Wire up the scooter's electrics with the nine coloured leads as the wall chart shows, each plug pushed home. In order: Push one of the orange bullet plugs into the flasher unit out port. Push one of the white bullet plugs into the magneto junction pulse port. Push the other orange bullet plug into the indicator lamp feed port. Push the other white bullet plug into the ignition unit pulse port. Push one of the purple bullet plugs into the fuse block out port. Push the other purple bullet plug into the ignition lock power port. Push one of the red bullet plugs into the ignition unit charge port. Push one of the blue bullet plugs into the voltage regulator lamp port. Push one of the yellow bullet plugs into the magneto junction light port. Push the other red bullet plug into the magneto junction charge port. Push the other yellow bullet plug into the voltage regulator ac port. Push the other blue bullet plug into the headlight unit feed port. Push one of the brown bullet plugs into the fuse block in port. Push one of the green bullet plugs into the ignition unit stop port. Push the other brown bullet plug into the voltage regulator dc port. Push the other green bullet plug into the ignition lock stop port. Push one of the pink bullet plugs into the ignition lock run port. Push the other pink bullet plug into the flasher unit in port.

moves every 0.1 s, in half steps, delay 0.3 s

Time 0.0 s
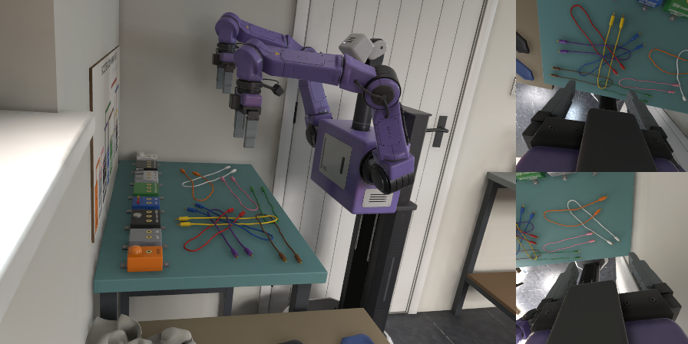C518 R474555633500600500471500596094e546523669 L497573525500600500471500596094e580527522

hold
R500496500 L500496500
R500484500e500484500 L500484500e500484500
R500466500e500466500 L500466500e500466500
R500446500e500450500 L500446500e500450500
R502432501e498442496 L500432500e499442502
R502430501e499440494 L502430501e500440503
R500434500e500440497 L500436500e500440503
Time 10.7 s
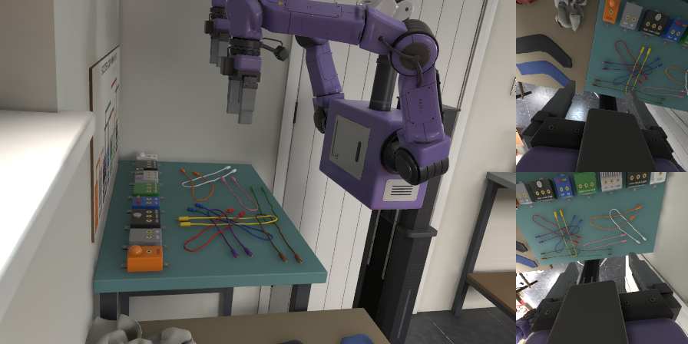C518 R471530584500600500472500596094e544497619 L492547476500600500473500596094e576501471

B500500425
L500500503 B500500422
B500500424
B500500429
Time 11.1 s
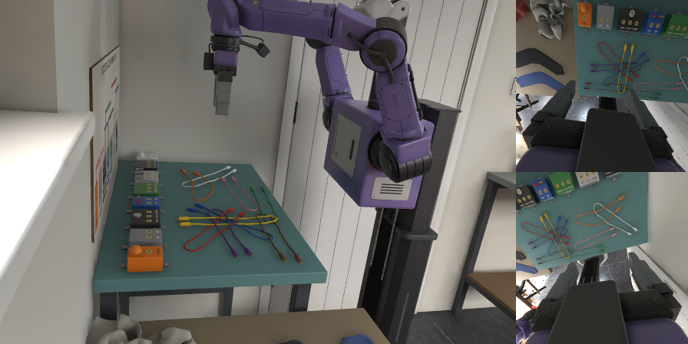C518 R478530606500600500489500599094e555497628 L480547496500600500489500599094e562501477

B500500437
B500500447
L501500496 B500500461
B500500476
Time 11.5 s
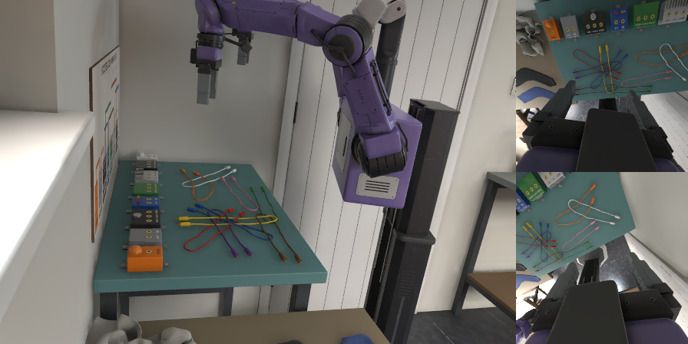C518 R491530632500600500510500599094e572497637 L470547524500600500510500599094e546501488

R498500496 L499500494
R497500495 L501500493
L499500494
hold
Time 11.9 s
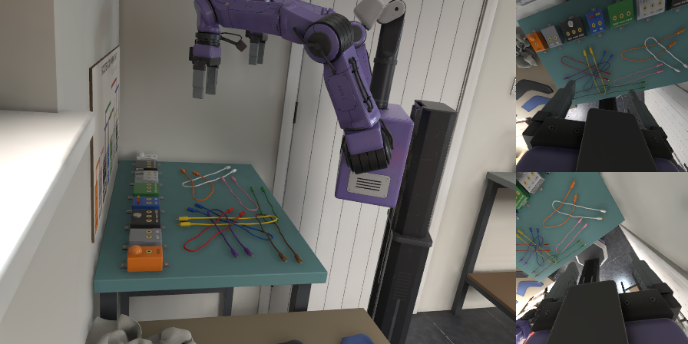C518 R501530645500600500522500598094e582497640 L467547540500600500522500598094e538501496

hold
hold
L497514516500496500460
L494530533500492497460
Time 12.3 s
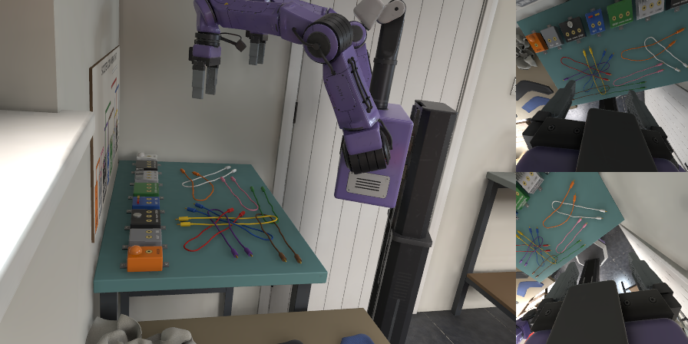C518 R501530644500600500522500598094e582497640 L467547540500600500522500597094e538501496

L489552558499476492460
L484566580497458485460
L483576594499440479467
L482578601500428474500
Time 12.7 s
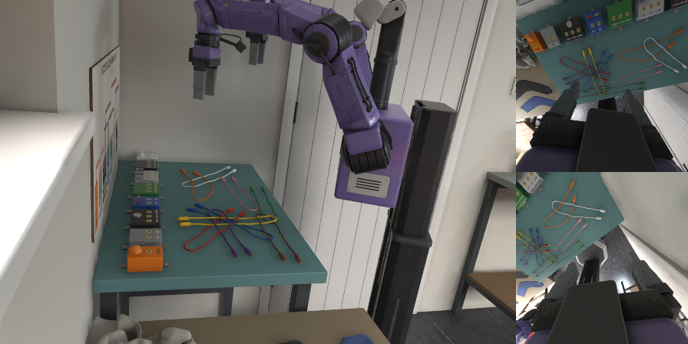C518 R501530644500600500522500598094e582497640 L467549541500600500521500598064e537502497

L482580601504420473500
L482580599507418472500
L479580599511418473500
L479580599513418474500
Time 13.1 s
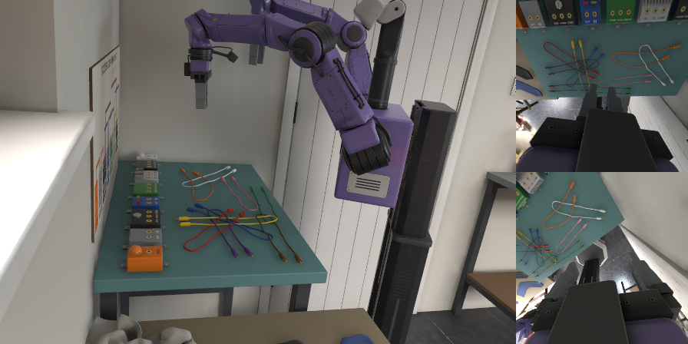C518 R501530645500600500522500598094e582497640 L464561556512599501489500599021e527509513

L478580600516418477500
L476580599518416478500
L475580598521416481500
L475578598524416483500
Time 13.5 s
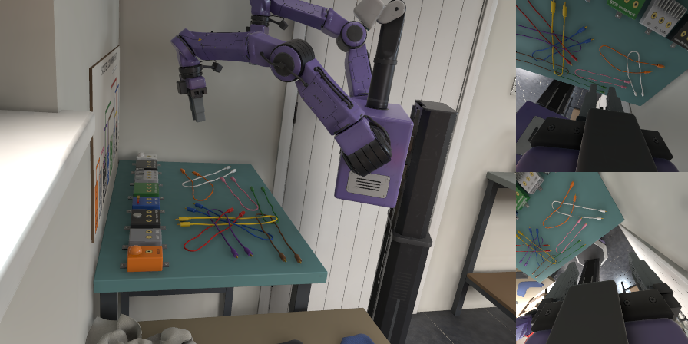C518 R501530644500600500522500598094e582497640 L461572570522597511453500588021e521518520

L473580597527416486500
L473578594527416489500
L473578594529416493500
L471578593529416496500
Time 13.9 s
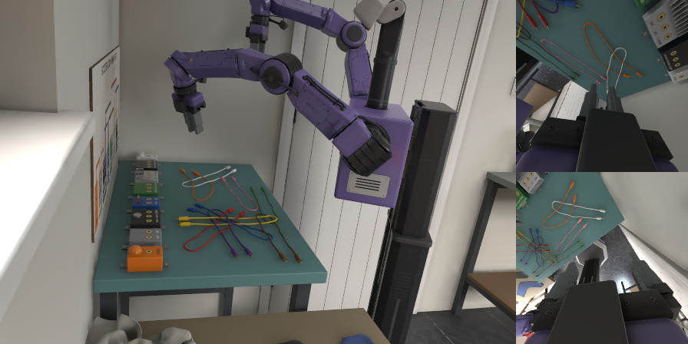C518 R501530645500600500522500598094e582497640 L458584585524592531420501559021e516526525

L471580590530416498500
L471582587530416501500
L472586583530418504500
L472588575528422507500
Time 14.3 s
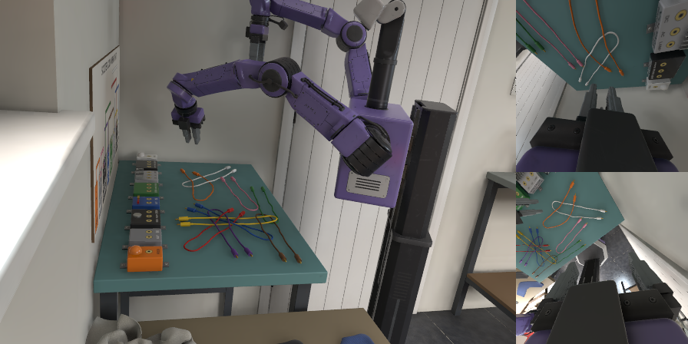C518 R501530645500600500522500598094e582497640 L454597600511585552402501519021e516528528

L477588564522436508500
L480584550515452507500
L485572534508470506500
L490556522
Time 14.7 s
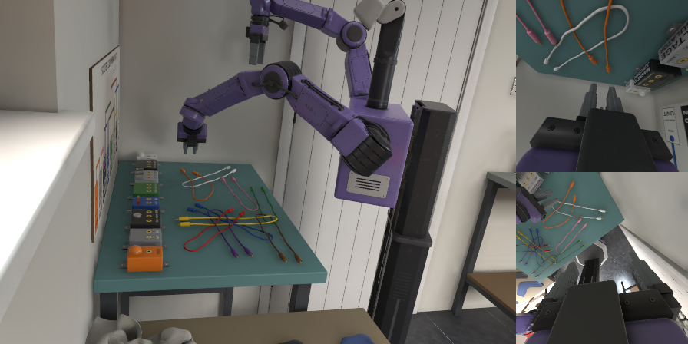C518 R501530645500600500522500598094e582497640 L450610614485576563403501477021e518531533

L491534511
L496518505
hold
hold
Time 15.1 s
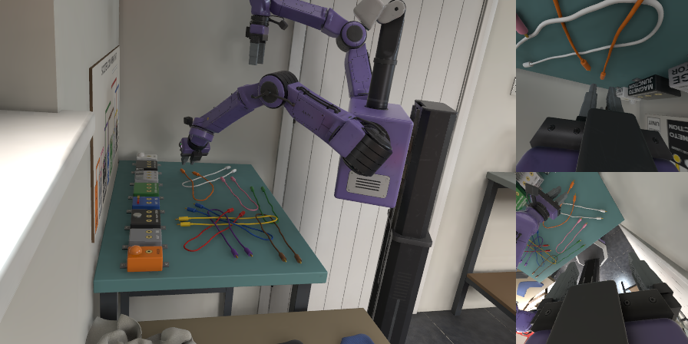C518 R501530645500600500522500598094e582497640 L447622621470571563410500457021e517538538

hold
hold
Le490502487
Le485504477
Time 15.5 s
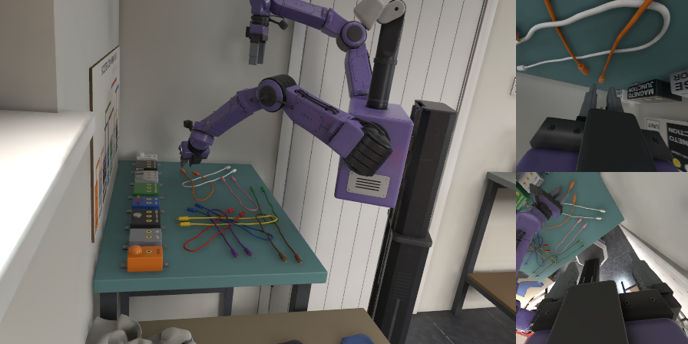C518 R501530645500600500522500598094e582497640 L446624621469571563410500456021e516540539

Le479508472
hold
Le480510474
hold
Le480512471
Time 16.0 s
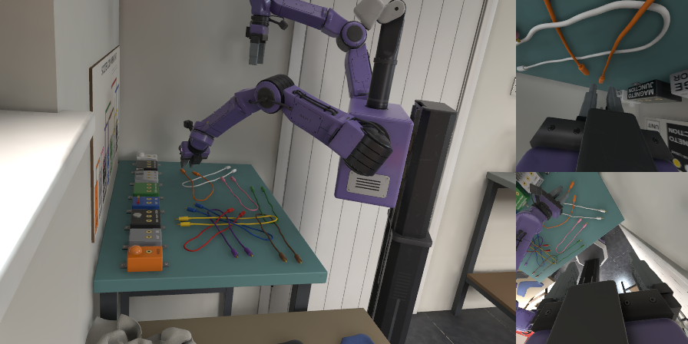C518 R501530645500600500522500598094e582497640 L447624621469571563410500456021e515541537

L494502511
L484508529
L476520545
L476532552503498500500
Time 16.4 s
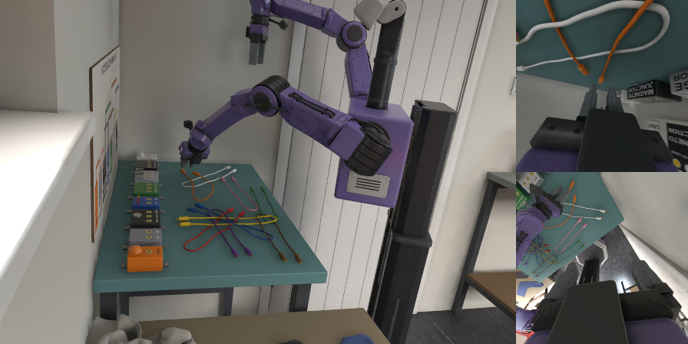C518 R501530645500600500522500598094e582497640 L447624621469571563410500456021e512542533

L481540546
L489538530
L493530515
L498520506
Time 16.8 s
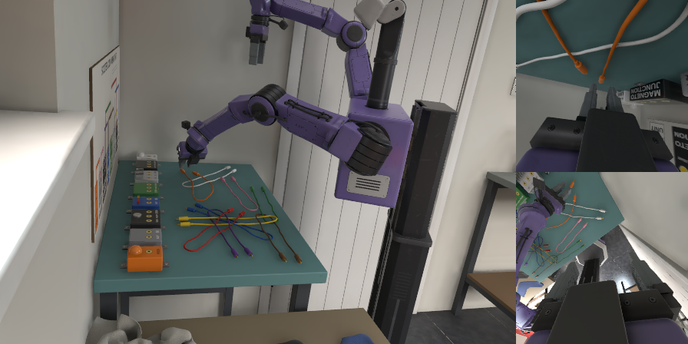C518 R501530644500600500522500598094e582497640 L444626626469571563410500456021e512550537

L499514502
L502510501
hold
L500504500
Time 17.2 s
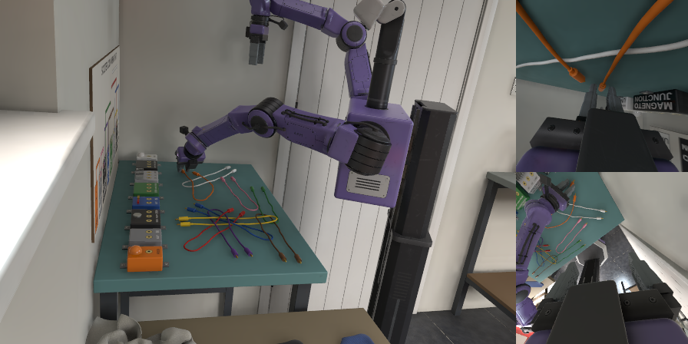C518 R501530644500600500522500598094e582497640 L442632630468570564411500455021e512558540

hold
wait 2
L500500500
L500498500
hold
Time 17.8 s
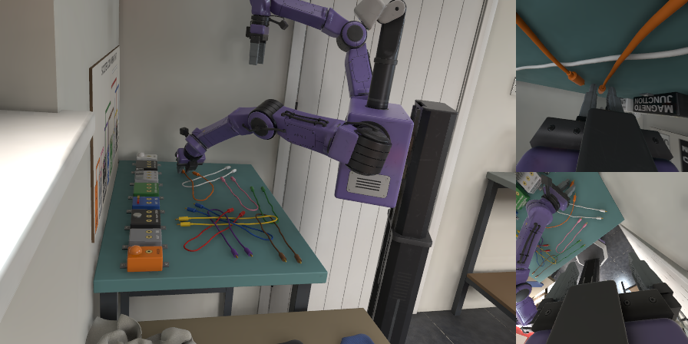C518 R501530644500600500522500598094e582497640 L442632630468570564411500455021e512559540

hold
hold
L500498500500500500479
hold
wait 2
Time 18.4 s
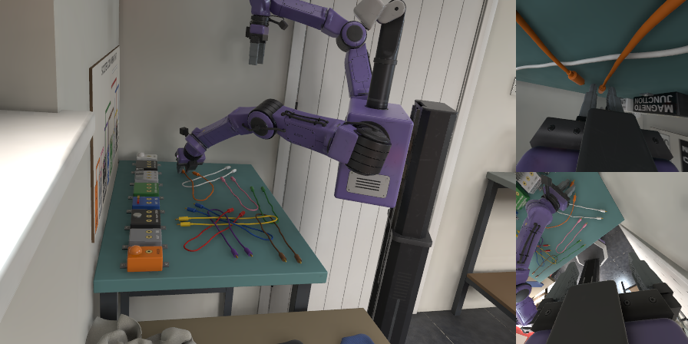C518 R501530645500600500522500598094e582497640 L442632630468570564411500455021e512559540

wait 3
L501478498
L501456496497502500500
L501426480494506498500
L503408458488512496500
